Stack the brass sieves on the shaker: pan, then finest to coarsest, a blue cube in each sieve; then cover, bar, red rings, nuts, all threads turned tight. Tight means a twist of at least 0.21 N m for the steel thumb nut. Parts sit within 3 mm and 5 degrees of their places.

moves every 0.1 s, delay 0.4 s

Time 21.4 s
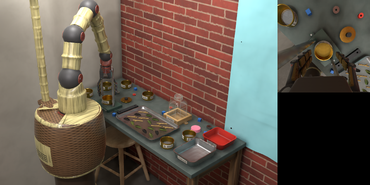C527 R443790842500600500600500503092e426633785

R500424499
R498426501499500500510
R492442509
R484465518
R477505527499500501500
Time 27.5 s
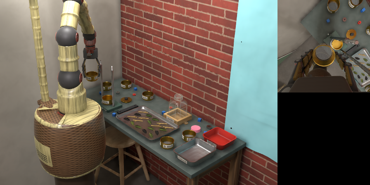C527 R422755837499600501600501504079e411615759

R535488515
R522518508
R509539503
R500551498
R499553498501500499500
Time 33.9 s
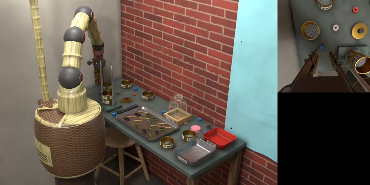C527 R426800884501600499562499421040e417655810

hold
hold
R501506498501503499500
R502514497501505499500
R502519495500506500500
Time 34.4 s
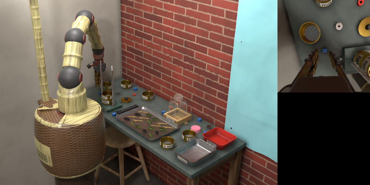C527 R426804886500600500557500418040e417659812

R502517497500505500500
R501515497
R500512498501501500500
R500506498
hold
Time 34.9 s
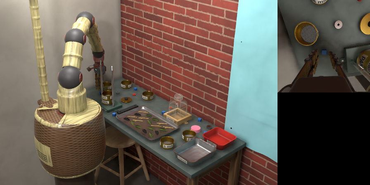C527 R427811885500600500551500414040e418663814

hold
R500498499500500500470
hold
hold
hold
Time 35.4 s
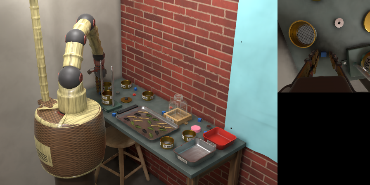C527 R427815885500600500551500414040e418665815

hold
hold
hold
hold
hold
hold
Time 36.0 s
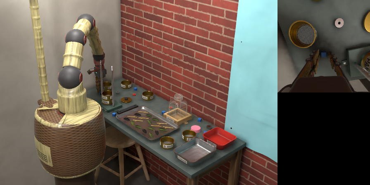C527 R427815885500600500551500414027e418666815

hold
hold
hold
hold
R500486498
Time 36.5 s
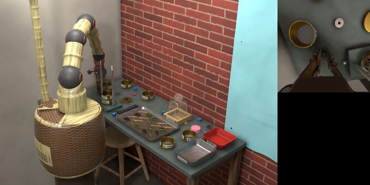C527 R427815885500600500551500414018e418666815

R500473498
R500458499
R501453497
R505450493
R509451487499499500500
R517449477499498500500
R524447468499497500500
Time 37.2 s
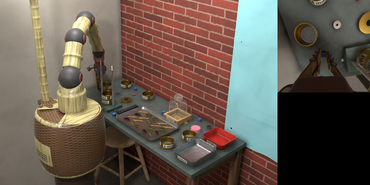C527 R427804885500600501551500414018e418656810

R530446461500496500500
R531448456499496500500
R530448455499496500500
R526446456499496500500
R519442458499496500500
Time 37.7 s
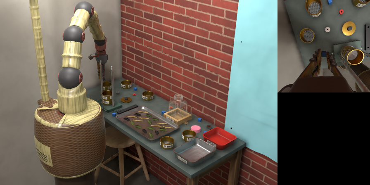C527 R434779875500600501553501415018e421637794

R510438460498496499500
R498437463498495499500
R489443467499495500500
R487476475
R491512484499498500500
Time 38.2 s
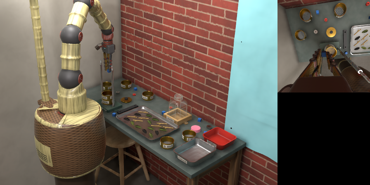C527 R447752854500600502559502419018e421619769

R496542493
R499550498
R500552498
R500551497
R499551497501500500500
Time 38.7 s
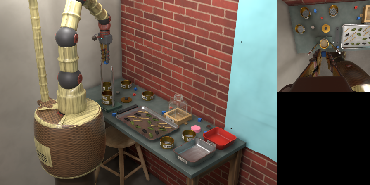C527 R443740842501600501564500423018e417615759

R499552497
R500552498
R500550499
R500541499
R500529499
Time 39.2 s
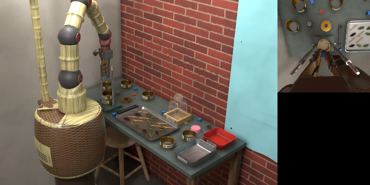C527 R443767842500600500564500423018e422624773

R500514499
hold
R500498498
hold
hold
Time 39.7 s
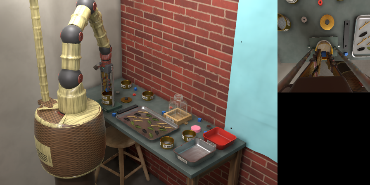C527 R443789842500600500564500423018e425634783

R500505499
R500511499
R500515499
R501514500
R501513499
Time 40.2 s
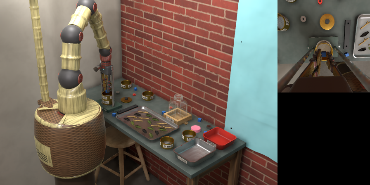C527 R443789842500600500564500423018e425634784

R500511498
R500506498
hold
hold
R500499498500500500510
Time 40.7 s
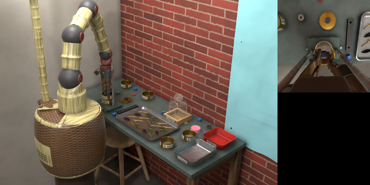C527 R443797842500600500564500423018e427639788

R500499498500500500509
hold
hold
hold
hold
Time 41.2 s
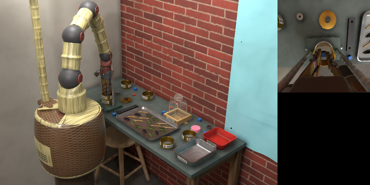C527 R443798842500600500564500423018e427639789

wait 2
R500486499
R500471499
R500450500
R499437498
R500427499
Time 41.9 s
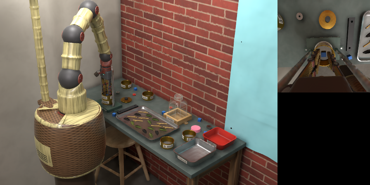C527 R443798842500600500564500423027e427638788

R500425499
R500424499
R500424499
R501424498
R505427495499499500540
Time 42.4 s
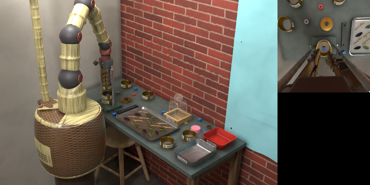C527 R443771842500600501564500423027e421622770

R520443481499496500540
R536464465499493500540
R548488453499491501540
R553505450499490500540
R553518450499489500540
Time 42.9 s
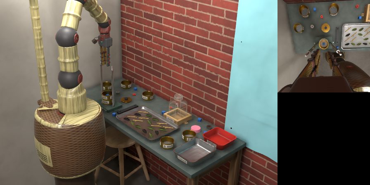C527 R444738841501600501565500424027e416613755

R553523452499489499540
R553526453499489499540
R553528453499489499538
R553530454499489499500
R553532455499489498500
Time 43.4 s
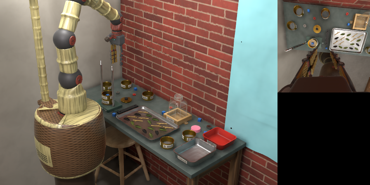C527 R468733819499600501577501436059e420610743

R553533456499489498500
R552534456499490498500
R552535457499490499500
R553534457499489499500
R553534457499489499500
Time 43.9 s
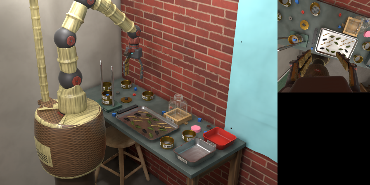C527 R492747799499600501586502450099e430613743

R553534456500489498500
R552534456500489498500
R552534457499490498500
R551534458499490498500
R551534458499489498500
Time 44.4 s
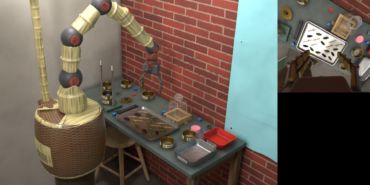C527 R521766777498600500595502468102e456624744

R552534457499489498500
R552533458499489499500
R550533459500490499500
R545530462500491498500
R535524470499493498500
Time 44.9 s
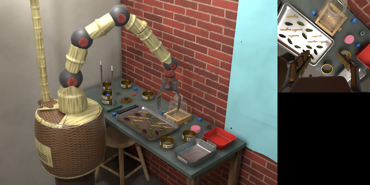C527 R547783756499600500599501487102e478640737

R523515480499495498500
R511507490
hold
hold
hold
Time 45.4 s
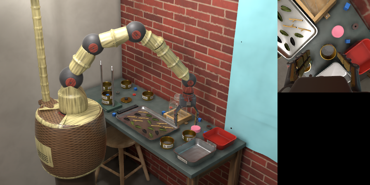C527 R569798739498600500600502502102e494656730

hold
hold
hold
R498498501
hold
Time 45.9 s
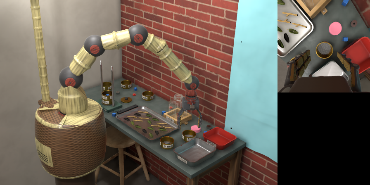C527 R571799737500600500600500503102e494657729

hold
hold
R500509500
R501518501
R500524501
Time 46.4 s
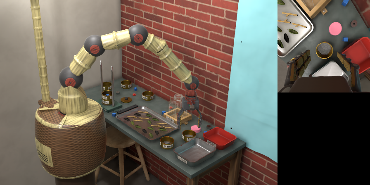C527 R571799737500600500600500503102e494657730

R500521501
R499519500
R498516500
R499509500
hold
R499498500
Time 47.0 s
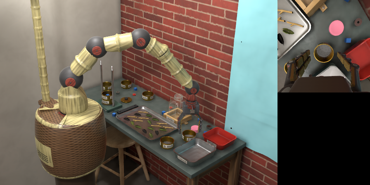C527 R571809738499600500600501503102e498664730

R498497500500499499466
hold
R499498500500500500500
hold
hold
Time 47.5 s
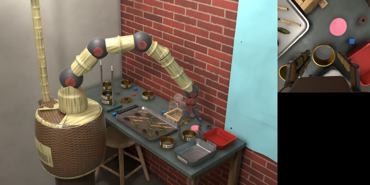C527 R571813738500600500600500503102e499666730

hold
hold
hold
hold
hold
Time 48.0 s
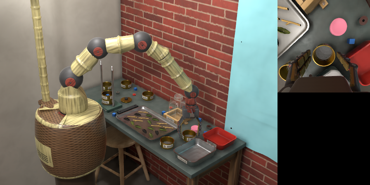C527 R571813738500600500600500503090e499666730

hold
hold
hold
hold
R499486500
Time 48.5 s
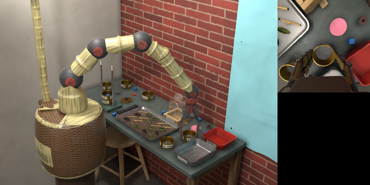C527 R571813738500600500600500503079e499666730

R498473501
R494460505
R485457511
R474456521
R463459530
R454462537
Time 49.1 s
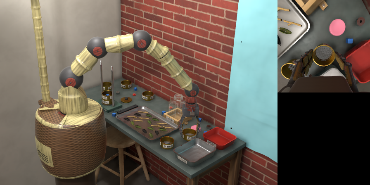C527 R571806738500600500600500503079e496660730

R450464541
R449465542
R449466542
R449465541
R449466542
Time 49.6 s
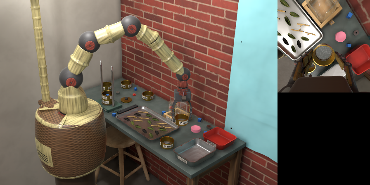C527 R555787751501600499600499503079e479641737

R449465542
R449466542
R449465542
R449465542
R449465542
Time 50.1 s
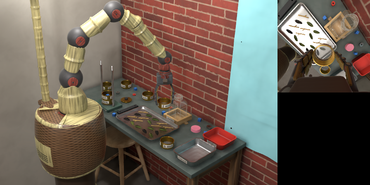C527 R530770772501600499600499503079e457626744

R450466542
R450466542
R450465542
R450465542
R450465541
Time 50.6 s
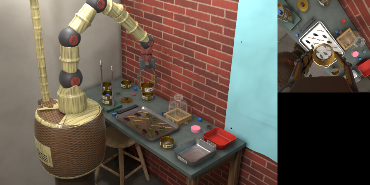C527 R507755791501600499600499503079e440618746

R450465541
R450465542
R450466542
R450466542
R449469542
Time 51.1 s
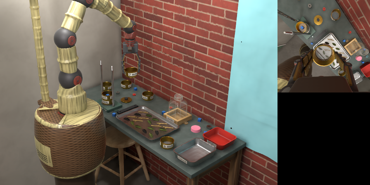C527 R480737813501600499600499503079e422611744

R449475540
R456497531
R467521521
R482542509
R493549503502500501500
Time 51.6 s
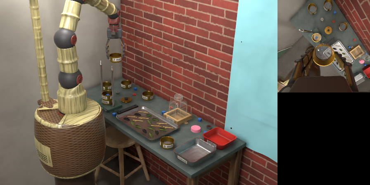C527 R454721835501600499600499503079e416610747

R499553499
R501552498
R500553498
R500552499
R500552499
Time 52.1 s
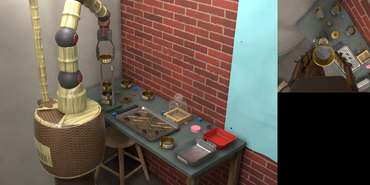C527 R443737842500600499600500503079e416614757

R501552499e511521534
R501552499e512523535
R500550499e511525534
R500542498e509524527
R500530498e506518520
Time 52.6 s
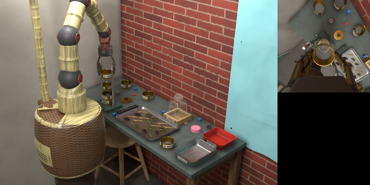C527 R443764842500600499600500503079e421623771

R500514498e505511512
R500503499e502505507
Re502503504
hold
hold
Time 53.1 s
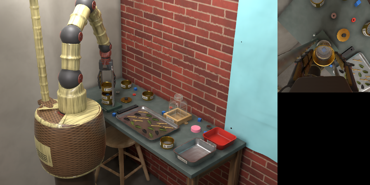C527 R443785842500600500600500503079e424631781

hold
hold
R501498497
hold
hold
hold
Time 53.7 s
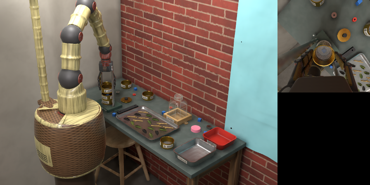C527 R443785842500600500600500503079e424631782

R500503499
R500509499
R500511499
R500508499
R500504498
hold
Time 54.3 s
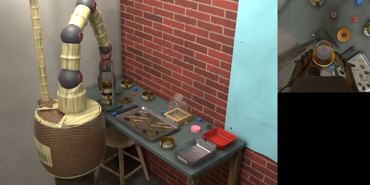C527 R443786842500600500600500503079e425632782

hold
R499500498500499500513
hold
hold
hold
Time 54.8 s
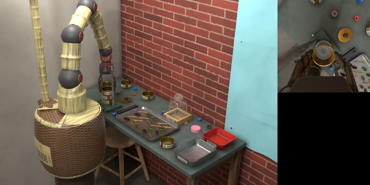C527 R443790842500600500600500503079e425634784

hold
hold
hold
hold
hold
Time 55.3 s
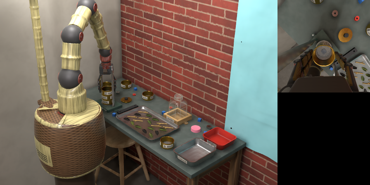C527 R443790842500600500600500504085e425634784

hold
R500486499
R500471498
R500450499
R500437498
R500427499
R500425499
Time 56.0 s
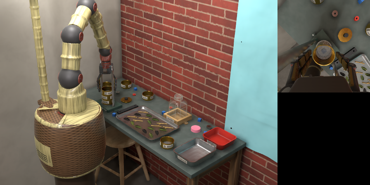C527 R443785842500600500600500504092e424631781

R501424500
R503427500499502500460
R515440504499506500460
R530459508499512501460
R545495513499517501500
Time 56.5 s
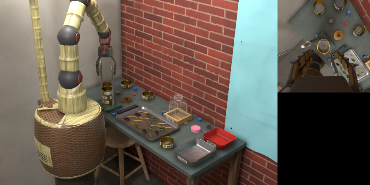C527 R443752842500600501600500504092e418617762

R552526519500521500500
R549546526500523499460
R543547534500523499460
R536547540501523499500
R531546545501523499500
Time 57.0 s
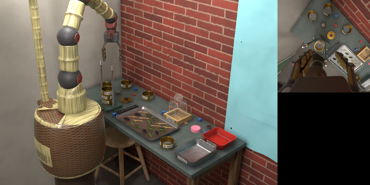C527 R458739847499600500598501482080e424617764

R527546548501523499500
R525545551501522499500
R522546553502522499500
R521545554502522499500
R520546552502521499500
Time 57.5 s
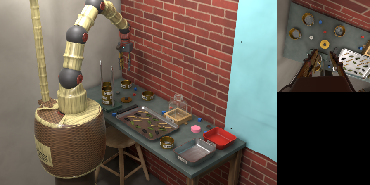C527 R475761866499600499586500449040e436631784

R519547548502520499500
R514547538502516499500
R510544527502512499500
R505536515502507499500
R502527506
